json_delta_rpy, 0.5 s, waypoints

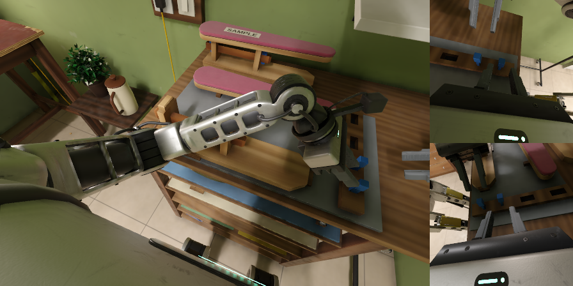R 422 -272 892, 4 81 -58, 100 -4 1, 35. L 367 -162 887, -4 -77 -64, -100 5 0, 35. Base. Head 21 55. Camera 108 26 1230, 54 21 -82, 36 -93 0

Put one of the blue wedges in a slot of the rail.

{"right": {"position": {"x": 0.1, "y": 0.0, "z": -0.1}}, "left": {"position": {"x": -1.2, "y": -26.1, "z": -21.1}}, "base": {"forward": 0.2, "left": 0.0, "turn_left": 0.0}, "head": {"pan": -0.2, "tilt": -0.1}}
